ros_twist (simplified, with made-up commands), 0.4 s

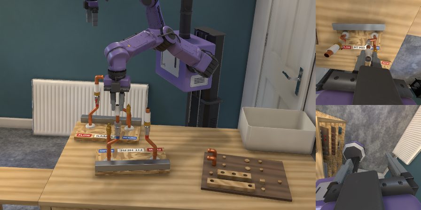R 421 -409 423, 0 0 -100, 0 -100 0, 94. L 602 432 273, -1 1 -100, 86 -51 -1, 20. Base. Camera 1100 1671 878, -44 -80 -41, -89 46 4

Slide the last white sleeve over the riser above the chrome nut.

right_twist: {linear: {x: 0.000, y: 0.000, z: 0.000}, angular: {x: 0.00, y: 0.00, z: 0.00}}
right_gripper: {position: 0.094}
left_twist: {linear: {x: -0.003, y: 0.000, z: -0.057}, angular: {x: 0.00, y: 0.00, z: 0.00}}
left_gripper: {position: 0.000}
cmd_vel: {linear: {x: 0.000, y: 0.000}, angular: {z: 0.000}}
